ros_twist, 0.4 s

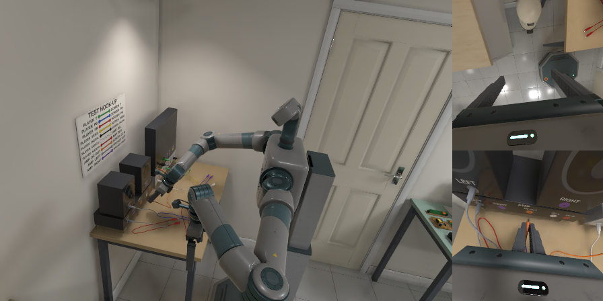R 705 -68 895, 55 0 -84, 1 -100 0, 10. L 333 423 1115, 0 0 -100, 0 -100 0, 128. Base. Camera 209 1126 1918, 8 -88 -46, -98 -16 13

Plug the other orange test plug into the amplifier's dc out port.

right_twist: {linear: {x: 0.027, y: 0.001, z: -0.033}, angular: {x: 0.00, y: 0.00, z: 0.00}}
right_gripper: {position: 0.000}
left_twist: {linear: {x: 0.000, y: -0.001, z: 0.000}, angular: {x: 0.00, y: 0.00, z: 0.00}}
left_gripper: {position: 0.128}
cmd_vel: {linear: {x: 0.000, y: 0.000}, angular: {z: 0.000}}
